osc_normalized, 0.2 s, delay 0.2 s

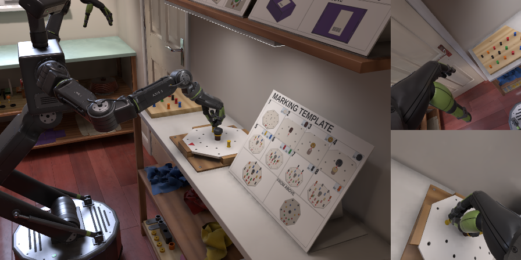R 566 -493 69, 9 -2 -100, 97 -23 9, 0, tips 15 46 123, 24 52 126, 6 54 125, -10 41 61, -21 40 55. L 284 178 343, 0 0 -100, -100 0 0, 96, tips 15 12 123, 21 -106 124, 4 -106 125, -13 -107 122, -28 -104 102. Base. Camera -25 -1737 685, 35 84 -42, 92 -38 0

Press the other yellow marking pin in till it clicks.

[-0.006, 0.164, 0.061, 0.005, 0.001, 0.053, 0.55, -0.002, -0.041, 0.003, -0.005, 0.035, -0.002, 0.000, 0.030, -0.002, 0.000, 0.003, 0.007, 0.000, 0.000, 0.000, 0.002, -0.004, 0.000, 0.000, 0.000, 0.000, -1.00, 0.000, 0.000, 0.000, 0.000, 0.000, 0.000, 0.000, 0.000, 0.000, 0.000, 0.000, 0.000, 0.000, 0.000, 0.000, 0.000, 0.000, 0.000]
